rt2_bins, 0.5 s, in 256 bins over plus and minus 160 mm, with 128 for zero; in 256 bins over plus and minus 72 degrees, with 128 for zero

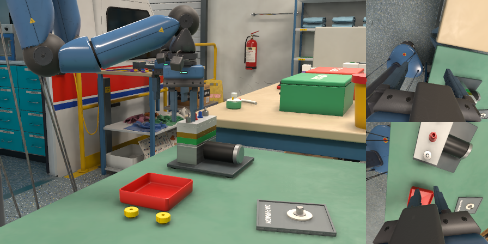R 460 -178 158, 1 -1 -100, 100 -5 1, 34. L 444 201 152, 0 0 -100, 85 -53 0, 94. Base. Camera 386 -1166 347, 7 98 -20, 100 -7 0

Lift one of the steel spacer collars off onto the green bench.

0 143 189 144 128 128 126 162 128 128 128 128 128 128 0 128 128 128
